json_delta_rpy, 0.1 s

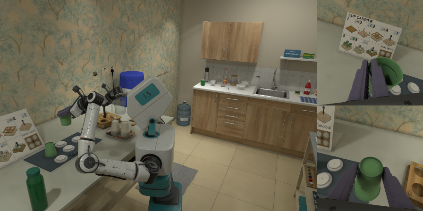R 537 -306 1337, 80 -21 -57, -26 -97 0, 52. L 540 124 1459, 87 -23 -44, -9 -94 33, 7. Base. Camera -85 1187 1920, 9 -94 -34, -99 -10 2

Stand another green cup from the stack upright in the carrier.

{"right": {"grip": 0.40}, "left": {"grip": 0.00}, "base": {"forward": -1.4, "left": -0.1, "turn_left": -2.9}}
